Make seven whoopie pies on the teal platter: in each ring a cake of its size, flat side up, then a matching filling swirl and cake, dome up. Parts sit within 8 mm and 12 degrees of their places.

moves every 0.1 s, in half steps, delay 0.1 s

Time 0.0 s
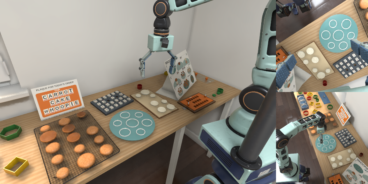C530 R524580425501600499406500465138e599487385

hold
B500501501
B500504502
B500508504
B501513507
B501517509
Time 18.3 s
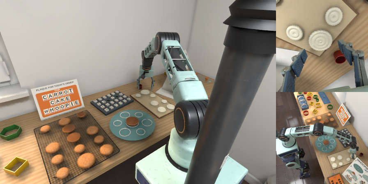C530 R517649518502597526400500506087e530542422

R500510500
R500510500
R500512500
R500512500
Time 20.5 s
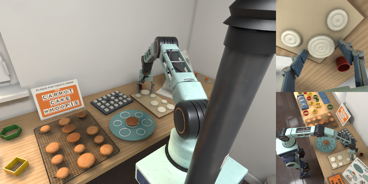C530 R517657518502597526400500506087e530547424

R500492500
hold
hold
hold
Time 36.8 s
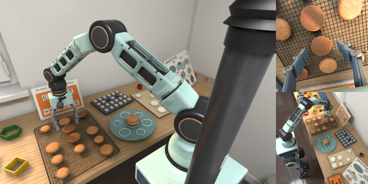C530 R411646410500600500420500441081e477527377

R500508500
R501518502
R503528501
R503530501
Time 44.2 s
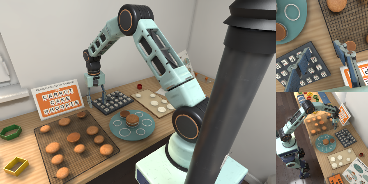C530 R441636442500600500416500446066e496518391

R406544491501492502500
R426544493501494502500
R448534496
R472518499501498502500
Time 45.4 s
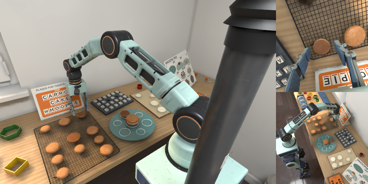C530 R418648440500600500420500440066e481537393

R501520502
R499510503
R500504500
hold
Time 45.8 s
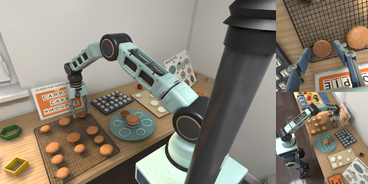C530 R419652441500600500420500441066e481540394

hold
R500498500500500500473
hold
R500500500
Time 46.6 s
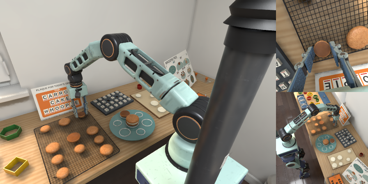C530 R419653440500600500420500440043e481540394

hold
hold
R500488500500500500497
R502472499
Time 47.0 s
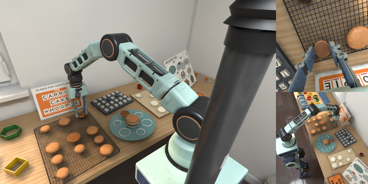C530 R419652440500600500420500440041e481540394

R515454501500502500500
R532446502500504500500
R561450505500506500500
R584462506500510500500
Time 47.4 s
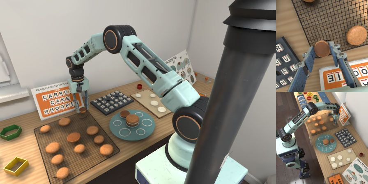C530 R423643441499600500419500442040e484532392

R597472508497512499500
R602476509497512499500
R606480509499512498500
R606484507499512498500
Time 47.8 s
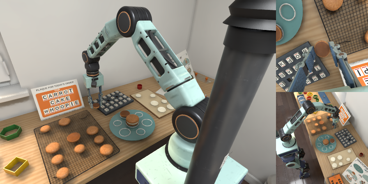C530 R445636443499600500414499449040e496518391

R606490509499512498500
R606496509499512498500
R608502509499512498500
R608506509500512500500
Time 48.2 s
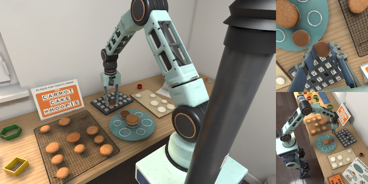C530 R468634445499600500410500457040e508509389

R608512509500514500500
R606514507499512498500
R604516508497512499500
R597516508497512499500
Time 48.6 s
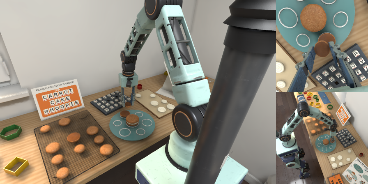C530 R491637447499600500406499466040e518505390

R574512507499508498500
R547508503501506497500
R524504503
hold
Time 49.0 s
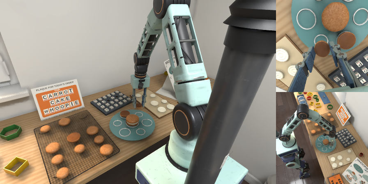C530 R505639448500600500404500472040e524504391

hold
hold
R497508499
R497520499
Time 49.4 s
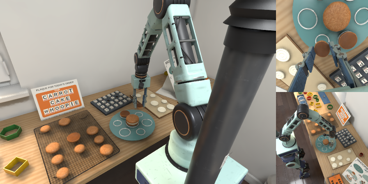C530 R505639448500600500404500472040e524504391

R499540498
R499554498
R497554499
R498542501
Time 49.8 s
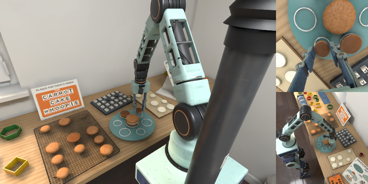C530 R505649448500600500404500472040e523508396

R500528500
R500514500
hold
hold
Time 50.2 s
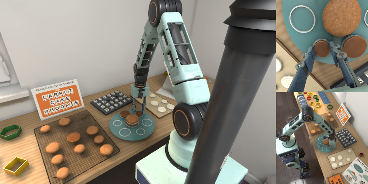C530 R505654448500600500404500472040e521511399

R500500500
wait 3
R500500500500500500516
hold
hold
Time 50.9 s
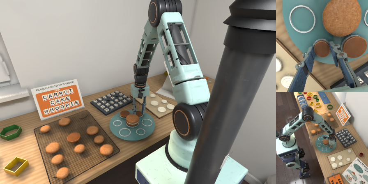C530 R505654448500600500404500472044e521511399

hold
R500496500
R500486500
R499468498
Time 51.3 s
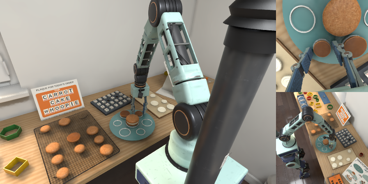C530 R505653448500600500404500472056e521511399

R499446496
R489436491500496500500
R470444480498492501500
R449458466498488501500
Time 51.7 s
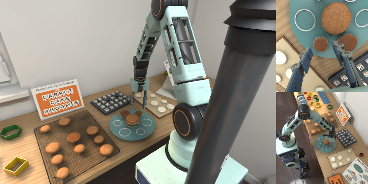C530 R503642446500600500405500470056e523505393

R429472456500484500500
R417482447500480500504
R414488444500478500500
R414490444500478500508
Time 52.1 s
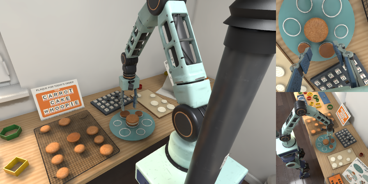C530 R488636436500600500409500458060e519501385

R412490445500478500500
R410492443498480501508
R412496445498480501500
R415500446500478500506
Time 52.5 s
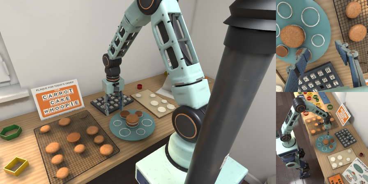C530 R469634424500600500417500444074e512500379

R414504444500478500500
R412508443498480501500
R413514447499480503500
R415522446501478502500
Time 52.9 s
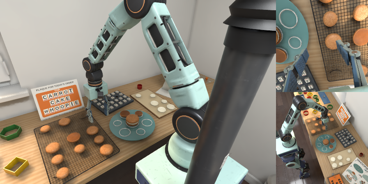C530 R450635412500600500427500432078e504503376

R415528446501478502500
R417534447500480500500
R423538452500482500500
R436536458501484502500
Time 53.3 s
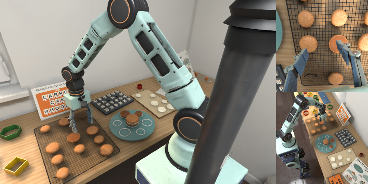C530 R432642400501600500439500421078e492509375

R455526471501488502500
R474514483
R487506494499498503500
hold
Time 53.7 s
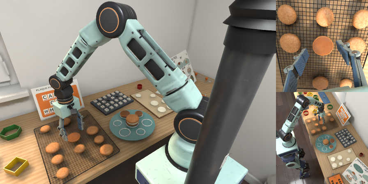C530 R423647395501600500445500417078e484516373

hold
hold
R502508499
R501516497
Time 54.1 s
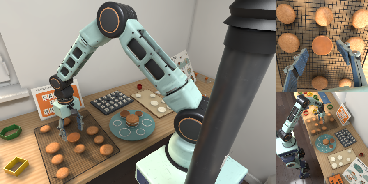C530 R423647395500600500445499417078e485516374

R501524497
R500526500
R500520500
R500510500
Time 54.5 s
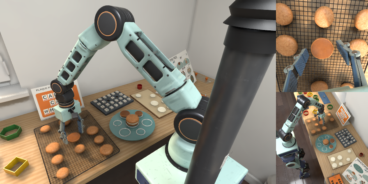C530 R424652394500600499445499417078e483518374

hold
hold
R500500500500500500473
hold
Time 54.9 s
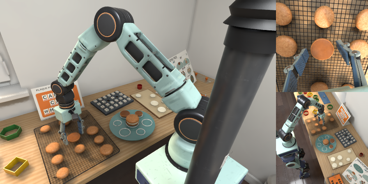C530 R424653394500600500445499417078e482519375

hold
hold
hold
hold
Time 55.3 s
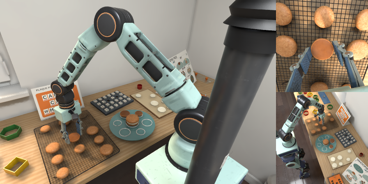C530 R424653394500600500445499417058e482519375

hold
hold
hold
R500502500500500500496
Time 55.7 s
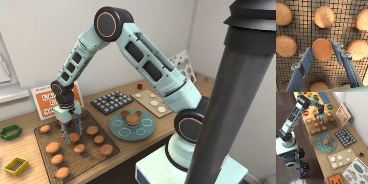C530 R424653394500600500445499417054e482519375

hold
hold
hold
R500488500
R503472501500500500496
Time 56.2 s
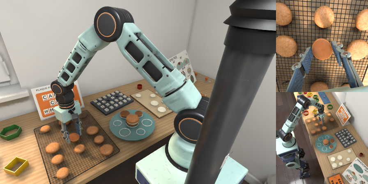C530 R424652394500600500445499417052e482519374

R515454506500500500509
R533446512500502500490
R560452522500504500500
R584466531499504498500
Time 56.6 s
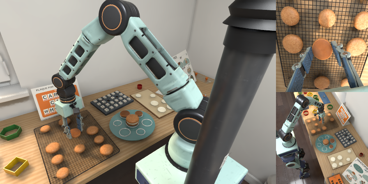C530 R427644396499600500444500417052e488512373

R597474538499504498510
R601476538499506498500
R600480536499506498500
R600484536499506498491
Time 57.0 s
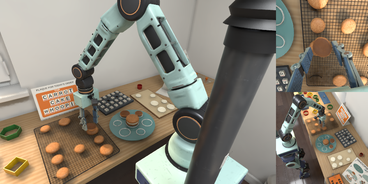C530 R447637403499600500441499419061e501503374

R599490537499506498500
R563496524
hold
hold
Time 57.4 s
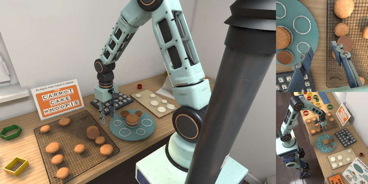C530 R465635410499600499438499421051e512498374

hold
hold
R500486500
R499472498
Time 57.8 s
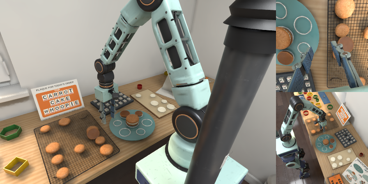C530 R465635410500600499438499421051e512498374

R494456494503502503500
R483450487508506506513
R470462472514512510500
R456482464519516513525
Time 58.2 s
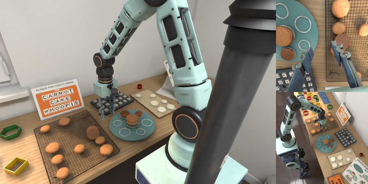C530 R464626409498600502437500422053e516494369

R451510461521516512500
R451534461519516513500
R459560465517514513500
R468574473514510510500
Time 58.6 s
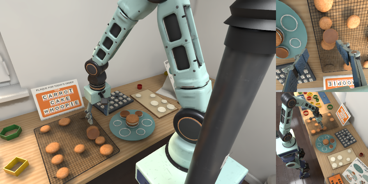C530 R454628401489598518428505431078e512493359

R479568482509506508500
R488546489506504504500
R497522497
hold
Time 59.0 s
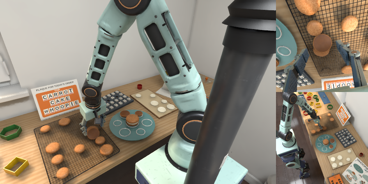C530 R449641397485595526424506435078e498498354

hold
hold
R500504500503506501500
R497510499503514503500
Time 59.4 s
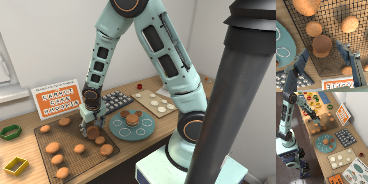C530 R449642396485595526424506436078e497499353

R497516497506524504500
R496522501508528506500
R494530506508522506500
R494536513505512503500
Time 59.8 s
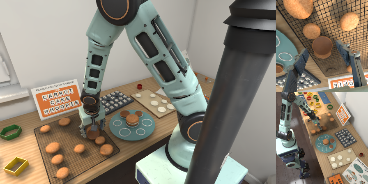C530 R448645396487594532415506448078e490502345

R496530514
R497518509
R499508503
hold
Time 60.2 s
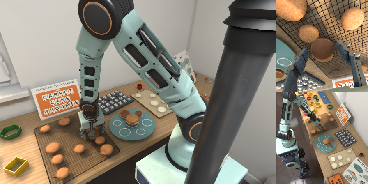C530 R447651399487593535412506453078e483508342

hold
R500500500500500500474
hold
hold
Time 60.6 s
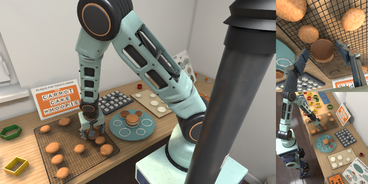C530 R447652399487593535412506453076e483508342

hold
hold
hold
hold
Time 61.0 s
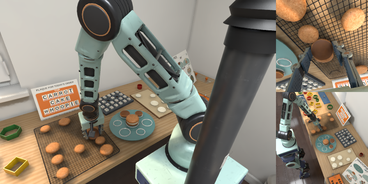C530 R447652399487593535412506453056e483508342

hold
hold
R500486500500500500497
R503472501
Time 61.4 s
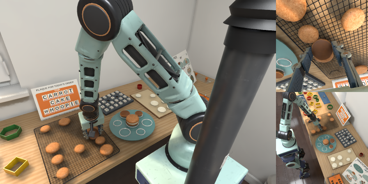C530 R447652399487593535412506453053e483508342

R515456508
R530446513497496499500
R557450526492492496500
R580462537489490493500
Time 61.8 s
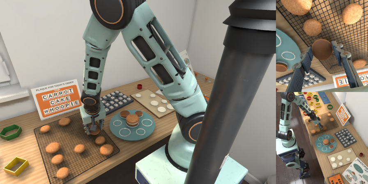C530 R450643400487593534412506452052e491501345

R594472543487488492500
R599476543487488492500e587472560
R599482545487488492500e574482547
R598492541485488492500e568490545
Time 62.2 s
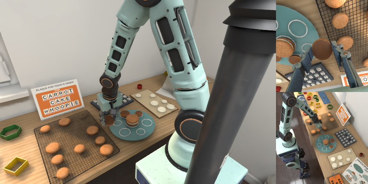C530 R469636409490596525417505445052e511493359

R601498545485488492500e562496547
R601502545487486492500e553502546
R602508547486486490500e547508546
R599514545486488490500e539512548
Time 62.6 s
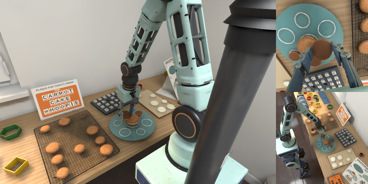C530 R491635418493599513423503436052e524492369

R596516542487488492500
R591518540489488493500
R571514529492492494500
R547510520494496494500
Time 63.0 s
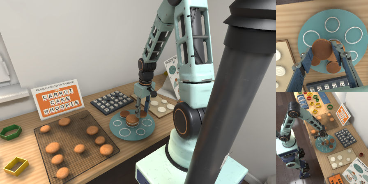C530 R511638427497600502429500429052e533495380

R522504510499498496500
hold
R502500499
R500500500
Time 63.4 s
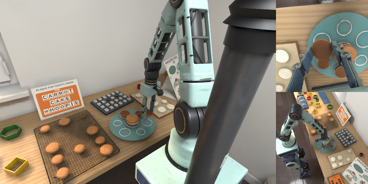C530 R517639430499600500431499428052e535496383

R500502500
R500508500
R500520500
R498538501
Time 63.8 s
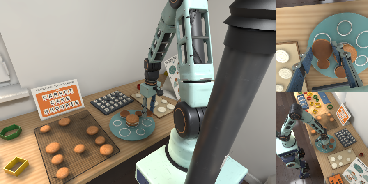C530 R517640430500600500431500428052e534496383

R498552501
R500552500
R500544500
R500528500
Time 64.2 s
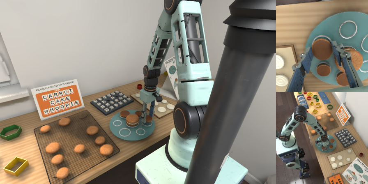C530 R517650430500600500431500428052e532501391

R500512500
R500504500
hold
hold
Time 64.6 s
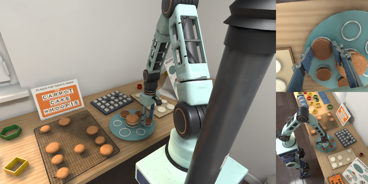C530 R517654430500600500431500428052e531504393

R500502500500500500518
hold
hold
hold
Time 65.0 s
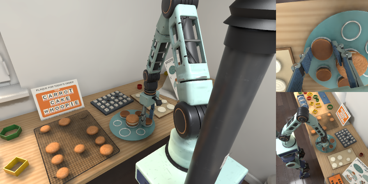C530 R517654430500600500431500428059e531504394

hold
hold
R500492500
R500480500
R497460499499500498500
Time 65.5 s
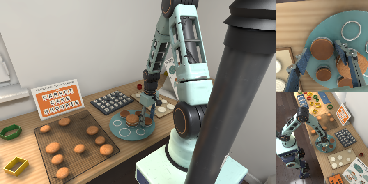C530 R517653430500600500431500428070e531504393

R494440496497502499500
R479434488494508496500
R458448474486520490500
R432466459480530485500
